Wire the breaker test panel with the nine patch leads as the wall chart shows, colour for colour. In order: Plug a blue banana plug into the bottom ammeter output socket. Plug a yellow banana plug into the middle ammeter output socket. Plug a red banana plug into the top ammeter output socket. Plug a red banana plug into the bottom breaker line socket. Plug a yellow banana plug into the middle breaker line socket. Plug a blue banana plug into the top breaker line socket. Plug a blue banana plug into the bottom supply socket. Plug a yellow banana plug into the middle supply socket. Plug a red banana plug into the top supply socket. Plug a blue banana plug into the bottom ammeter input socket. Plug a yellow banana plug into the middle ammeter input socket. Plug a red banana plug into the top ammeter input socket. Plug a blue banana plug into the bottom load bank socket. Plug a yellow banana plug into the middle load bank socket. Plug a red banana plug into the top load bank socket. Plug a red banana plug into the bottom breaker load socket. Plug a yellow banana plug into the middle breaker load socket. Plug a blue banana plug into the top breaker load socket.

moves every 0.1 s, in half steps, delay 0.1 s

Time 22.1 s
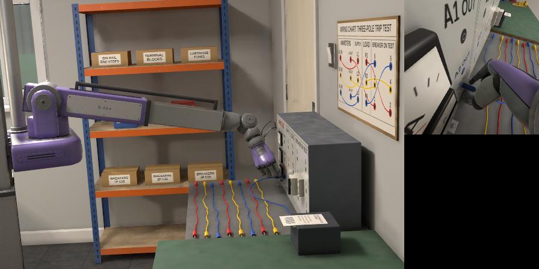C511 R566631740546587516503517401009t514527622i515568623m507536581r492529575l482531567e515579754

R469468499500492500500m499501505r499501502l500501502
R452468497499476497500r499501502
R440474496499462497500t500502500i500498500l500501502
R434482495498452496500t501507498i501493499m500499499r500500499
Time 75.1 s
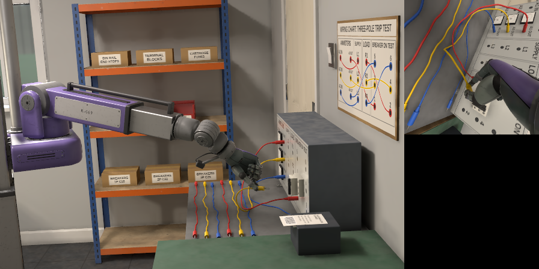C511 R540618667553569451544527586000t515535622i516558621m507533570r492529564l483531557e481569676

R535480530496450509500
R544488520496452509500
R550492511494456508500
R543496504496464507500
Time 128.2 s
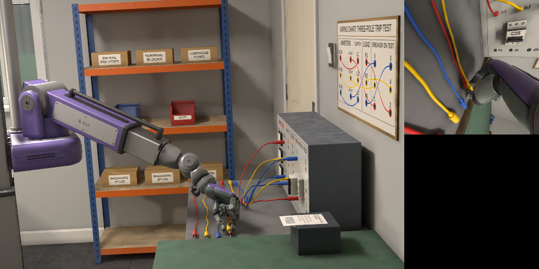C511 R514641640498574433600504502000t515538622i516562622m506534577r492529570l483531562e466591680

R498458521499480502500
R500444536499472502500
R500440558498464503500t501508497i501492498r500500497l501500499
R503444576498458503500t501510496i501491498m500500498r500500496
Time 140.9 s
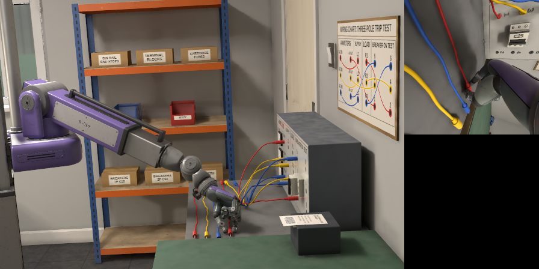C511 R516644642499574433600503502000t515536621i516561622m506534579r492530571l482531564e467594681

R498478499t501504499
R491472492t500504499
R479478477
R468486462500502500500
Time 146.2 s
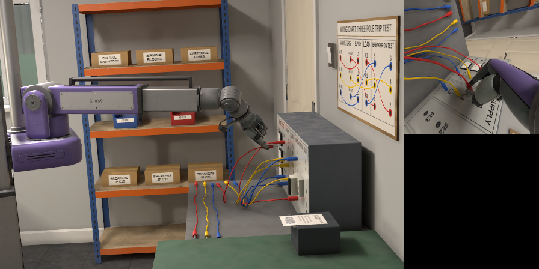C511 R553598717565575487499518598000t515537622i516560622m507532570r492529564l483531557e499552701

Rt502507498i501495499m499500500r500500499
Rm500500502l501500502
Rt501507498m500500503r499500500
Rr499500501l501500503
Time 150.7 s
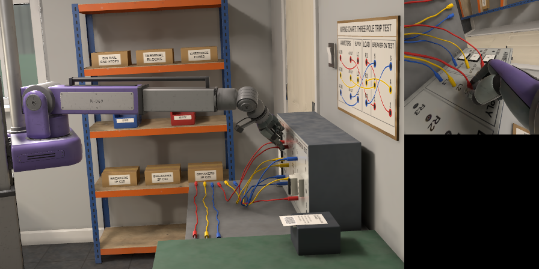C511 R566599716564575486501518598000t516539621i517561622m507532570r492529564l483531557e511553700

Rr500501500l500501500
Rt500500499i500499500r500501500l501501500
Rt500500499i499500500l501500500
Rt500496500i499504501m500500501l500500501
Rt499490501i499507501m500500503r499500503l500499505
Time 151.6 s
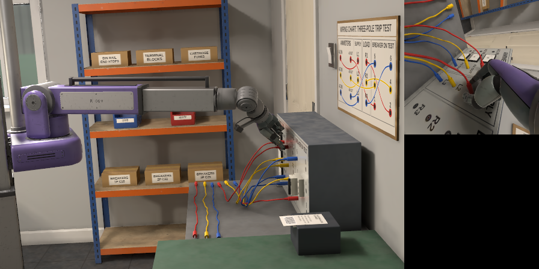C511 R566598716564575486500518598008t515528622i515568623m507534578r491529573l482531564e511552700

R493490500m500502507l500501506
R484476499m500501503
R463464502505508503500m500501502
R439464505512518510500l500500501
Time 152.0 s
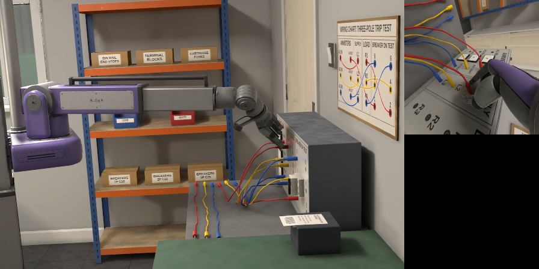C511 R564596716564576486501517598009t515527622i515567623m507536586r491531578l482532570e508549701

R419468511521528516500
R409478514526534519500
R407484518528538523500t500503500i500498500
R409488519530540524500i500497500
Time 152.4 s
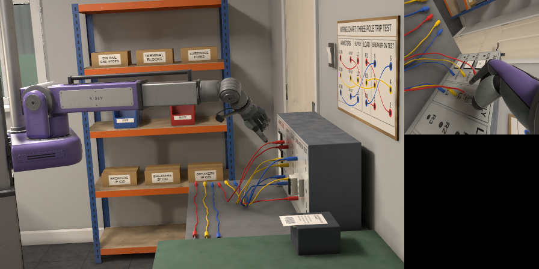C511 R547591719552584486520504598009t515527622i515567623m507536587r492531578l482532570e491545703

R416496521531540525500t502515496i502485497m500499497r500499497l501500498
R429506525531540525500t500501500i500499500m499500500r500500499l500500501
R441520531530540524500m500500501
R455530535530540524500t499494502r500501501
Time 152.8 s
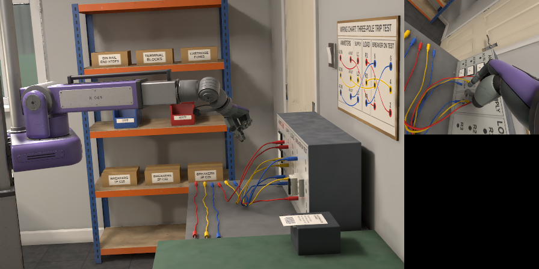C511 R530591724533594493549489587000t515535620i516561622m506536586r492531577l482532570e477547706

R466542540530540524500
R479556543530540524500
R491566547530540524500
R499574552530540524500
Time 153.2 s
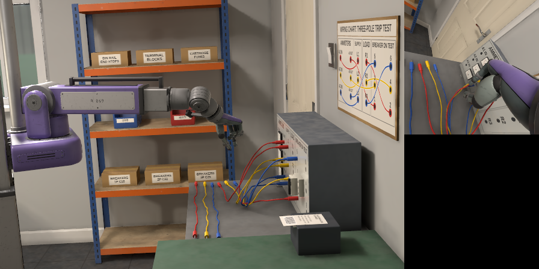C511 R523601733515599507574484566005t515531622i515565623m507536587r492532578l482532571e472556712

R505576554530540524500
R509578556530540524500
R512578558528540523500
R513576561528540523500
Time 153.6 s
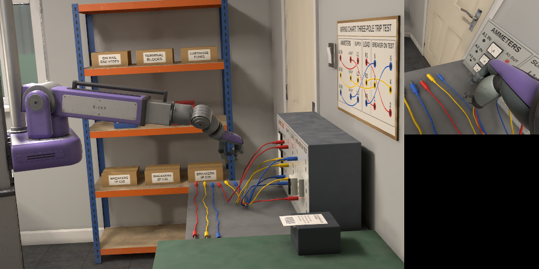C511 R524618745502597525591488539005t515530622i515565623m507536587r492532578l482532571e475571721

R513570561529540521500
R515566560527538520500
R515556553524532518500
R511538538517524514500
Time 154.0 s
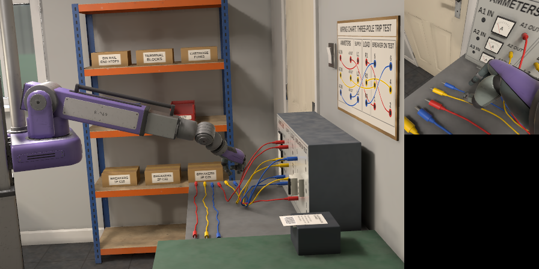C511 R527632759497590544599498511005t515530622i515565623m507536587r492532578l482532571e478584730

R506520523510516507500
R501510513505508503500
hold
hold
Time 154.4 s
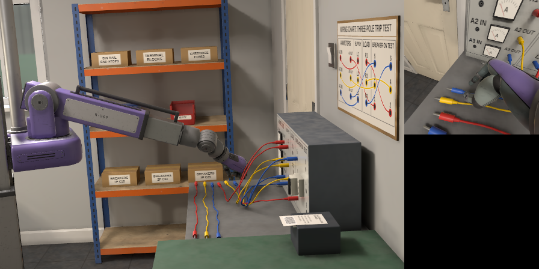C511 R528637764497586551600504501005t515530622i515565623m507536587r492532578l482532571e478587733

hold
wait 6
R500502512500490500500
R499508523500482500500
R501518527500480500500
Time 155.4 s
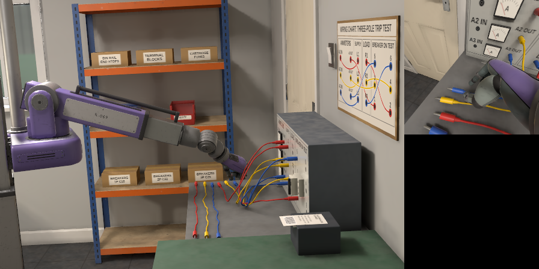C511 R528637765494586550600503505005t515530622i515565623m507536587r492532578l482532571e480587734

R499526523498482499500t500502500i500498500
R497526515t501504499i501496499m500500499r500499499l501500499
R495520504500496500500t501508498i501492499m500498496r500499496l501500497
R496512499t500501500i500499500m499500500r500500499l500501500
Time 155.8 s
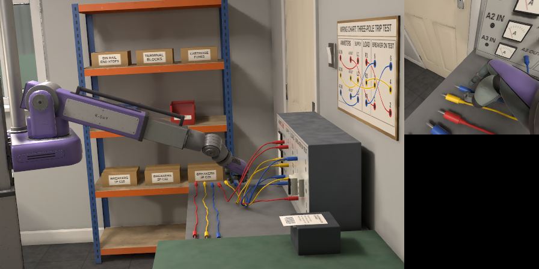C511 R528642769490587549599503515001t515533621i516561622m507536586r492531578l482532570e482592735

Rt500503499i500497499m500500499r500500499l501500500
Rt499497501i499503500m500501502r500500502l500501502
hold
Rt500502500i500498500m500500501r500500499
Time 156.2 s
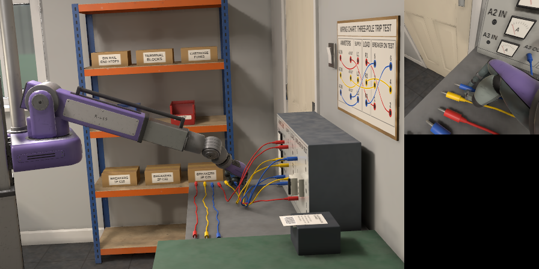C511 R527644769489587549599503515000t515534621i516561622m506536586r492531578l482532570e482592735

Rt501504499i501495499m500499496r500499496l501499497
Ri501494499m500498496
Rt500502499i500498499m500498496r500499496l502499496
Rm500499496r500499496l501499496
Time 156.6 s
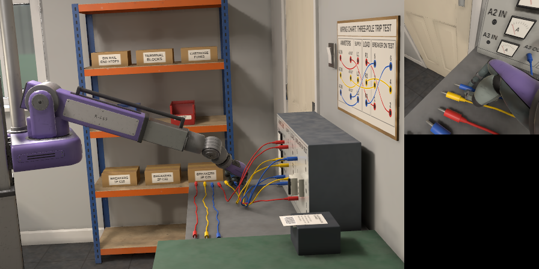C511 R527644769489587549599503515000t516535621i516559622m506535583r492530575l482532567e482592735

Ri500498500r500499496l501500497
Rm500500497
R498490499r500500497
R498474499t500503500
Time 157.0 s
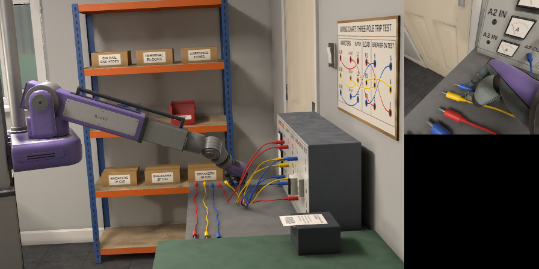C511 R527644769489587549599503515000t515536621i516560622m506534579r492529572l483531564e482592735

R486470507500498500500t500504500i501496499
R463478519500496500500
R454492522500494500500
R462502518
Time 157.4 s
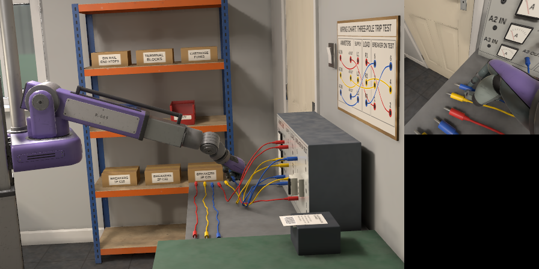C511 R523639772489587548598503517000t515536622i517559622m506534578r492530571l483531563e477588737

R479506510502496501500t501505498i500496499
R489504505
hold
Rm500499499l501500500
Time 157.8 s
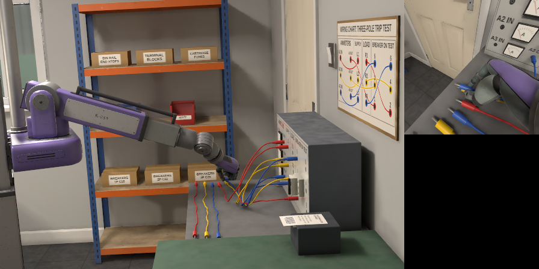C511 R519640774487587549598504519000t515536621i516559622m506534578r492530571l483531563e475589738

Ri501495499r499500498
Rm500500499
Rm500500499l501500500
R501502498t500503499i500496499
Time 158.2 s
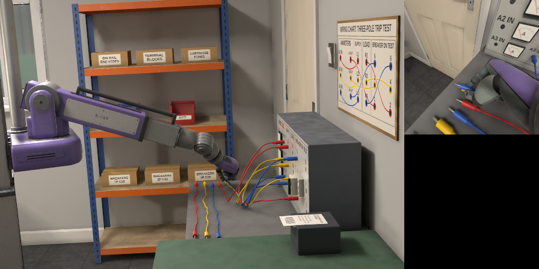C511 R519640774487586549598504519000t515536621i516559622m506533577r492530570l483531563e475589738

R501506498i500497499m500500501r500500499l501500501
R498506499i500498499
Rt500502500i500499500m500501502r500500501l500500502
Rm500501503l500501503
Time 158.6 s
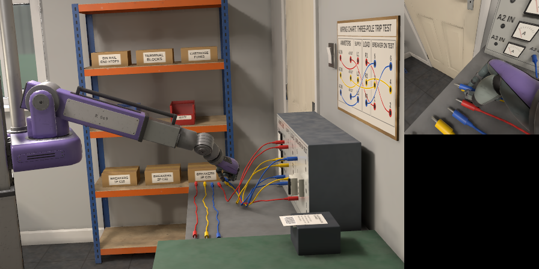C511 R519641774487586549598504519000t516536621i516560622m506533578r492530570l483531563e475590738

Rm500501503r500501502
Rt500502499m500501503l501501503
Rr500500502
Rm500500502l500500502
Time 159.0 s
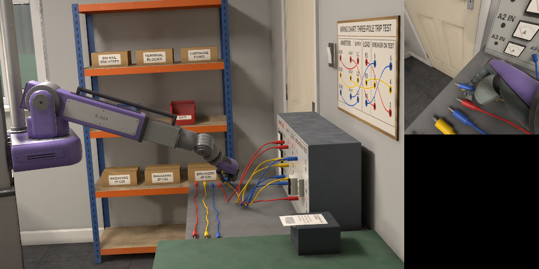C511 R519641774487586549598504519000t516535622i516560622m506535581r492530573l483532565e475590738

Rt500503499l500500502
Rt500507498i501494499m500500499r500500498l501500500
Rm500499496r500499496l501500497
Rt501508498i501494499
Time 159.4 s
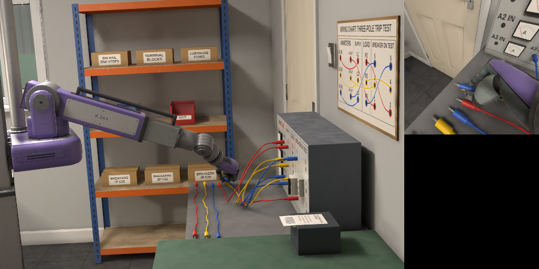C511 R519641774487586549598504519000t515535622i516559622m506535582r492530574l483531566e475590738

R500498500m500499496r500499496l501500497
R503492499500508500500m500499496r500499496l501500497
R506484499500520500500m500499496
R508476498501532503500
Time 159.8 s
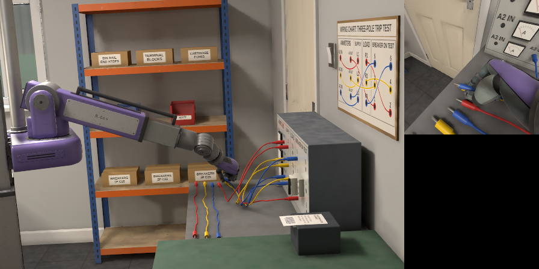C511 R519640774489587549599504516000t516536622i516559622m506533577r492529569l483531561e474589739

R511470498502542504500r499500498
R516470498502548504500t501509497i501493499m500500499
R519474500501550503500t501510496i501492498m500500498r500500497l501500499
R524480499501550503500t501512495i501490497m500500497l501500498
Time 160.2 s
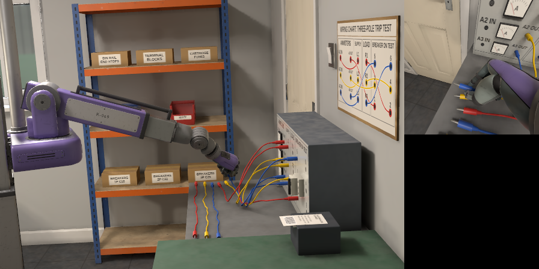C511 R523635774502586551599507486000t516536622i516559622m506533574r492529568l483531560e470583745

R529486500502548504500t501513495i501489497m500500497r500500497l501500498
R533490500502548504500t501514494i502487496r500500497l500500498
R535492501501550503500t502515494i503485495m500500498r500500497
R535492501501550503500
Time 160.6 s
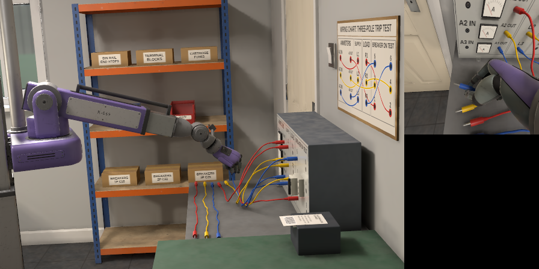C511 R529632774517585550588510453000t515537621i516559622m507533571r492528565l483531558e472581754

R534492499501550503500l501500500
R536494500501550503500
R538494501501550503500
R537494503502550504500
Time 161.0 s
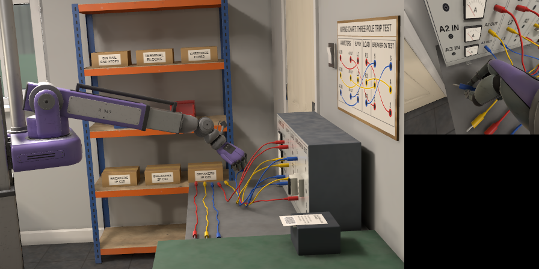C511 R537631774531585542566513426000t515537621i518559622m507533570r492528564l483531557e479580765

R535496501501550506500
R535498501501550506500
R536498500499550504500
R537498503501548503500
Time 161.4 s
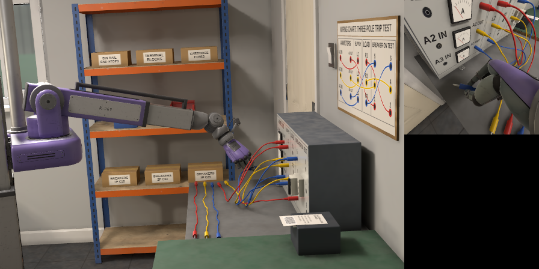C511 R545631774541586530536516408000t515537621i518559622m507533570r492528564l483531557e490579776

R535498501502546504500
R529498500502540504500t504515494i501486496
R522498500501530503500
R512498500499516502500t504513495i501487496
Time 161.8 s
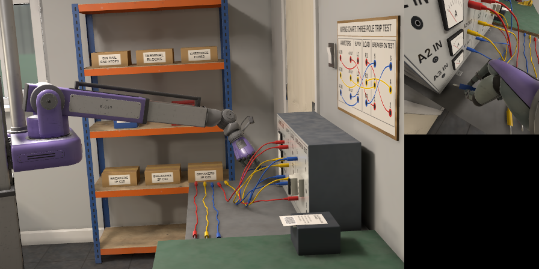C511 R552631774547587518506517402000t516537621i517559622m507533570r492528564l483531557e502579783

R504498501500506500500t502509497i500493498r499500498
R500498500500502500500t501507498i500495499m500500501r499501499l501500501
Rm500500502r499501500l501500502
Ri501493499l501500503
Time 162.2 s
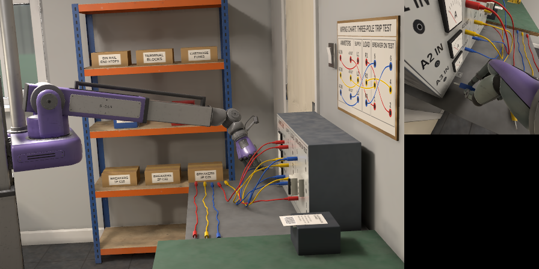C511 R553631774547587515500517401000t516537622i516561622m507533571r492529564l483531557e504579785

Rm500500502r500501500
hold
R504498498
R516498498501504503500
